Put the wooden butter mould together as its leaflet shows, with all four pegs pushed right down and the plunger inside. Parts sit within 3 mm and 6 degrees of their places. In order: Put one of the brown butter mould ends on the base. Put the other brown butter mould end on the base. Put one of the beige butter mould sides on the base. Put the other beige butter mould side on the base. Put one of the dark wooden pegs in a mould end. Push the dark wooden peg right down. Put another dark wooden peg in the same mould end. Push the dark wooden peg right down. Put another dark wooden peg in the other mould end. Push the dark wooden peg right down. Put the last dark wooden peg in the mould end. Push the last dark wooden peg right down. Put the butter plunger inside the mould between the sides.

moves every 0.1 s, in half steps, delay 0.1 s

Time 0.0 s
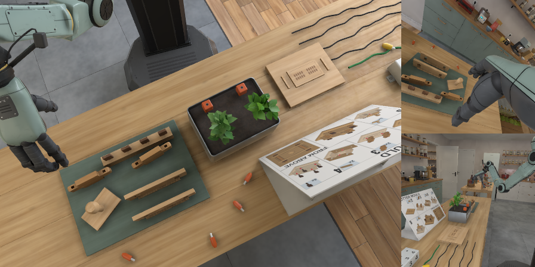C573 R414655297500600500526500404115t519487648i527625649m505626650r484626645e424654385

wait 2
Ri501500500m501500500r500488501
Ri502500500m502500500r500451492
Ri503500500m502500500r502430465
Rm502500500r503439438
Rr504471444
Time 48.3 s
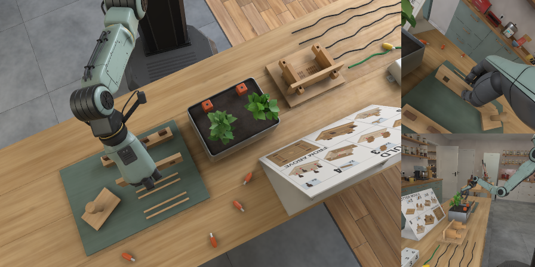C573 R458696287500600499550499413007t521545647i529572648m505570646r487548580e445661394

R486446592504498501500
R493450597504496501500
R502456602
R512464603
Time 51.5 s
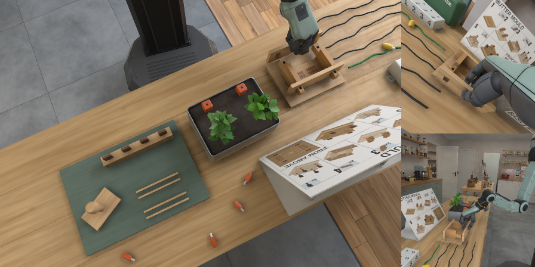C573 R572709389499600500551501414007t521545647i529572648m505570646r487548580e476676443

hold
hold
hold
hold
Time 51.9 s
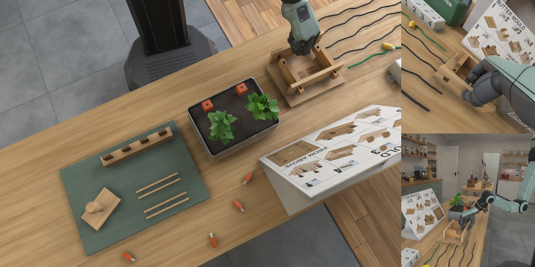C573 R573709389500600500551500414007t521545647i529572648m505570646r487548580e477676443

R500506494503498499500
R503510486504496499500
R506506483504498499500
R509500484
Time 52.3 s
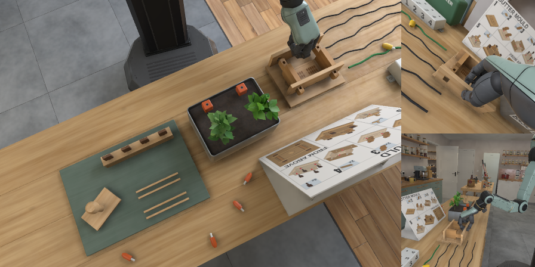C573 R573711387500600502553502415007t521545647i529572648m505570646r487548580e477676442

R508500484
R508500482
R509500480
R512500477
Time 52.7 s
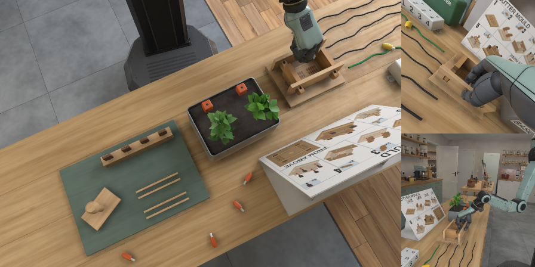C573 R575711383500600503553502415007t521545647i529572648m505570646r487548580e479675440

R512500477
R509500480
R504500489
hold
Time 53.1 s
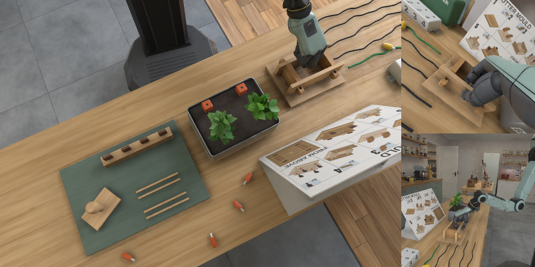C573 R577711378500600503553502415007t521545647i529572648m505570646r487548580e482673437

hold
Rt501508497i500495498m500496498
Rt500503499i500498499m500499499
R500496500t500499500i500501500m500501500
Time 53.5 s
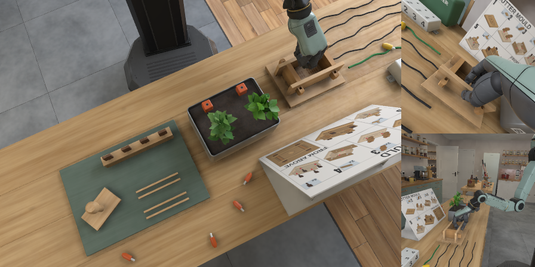C573 R577711378501600503553502415007t521545647i529572648m505570645r487548580e482673437

R500476500
R498452499i500501500m500501500
R485440495
R466440489t500499500
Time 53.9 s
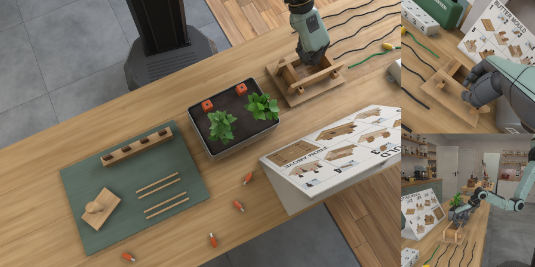C573 R577704378501600502553501415010t521544647i529574648m505571646r487548580e483673437

R441444482t499494501i501502501m502503502
R420448476t499493501m502504503
R408454472t499494501i501502501m502504503
R404462470499502502500i501501501m502502502
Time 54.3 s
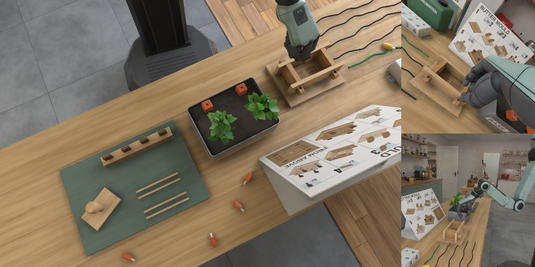C573 R562691374501600502553501415017t520538648i530576649m507575648r487548580e479674436

R405464469
R405466469t499499500m501501501
R403468468
R404470466
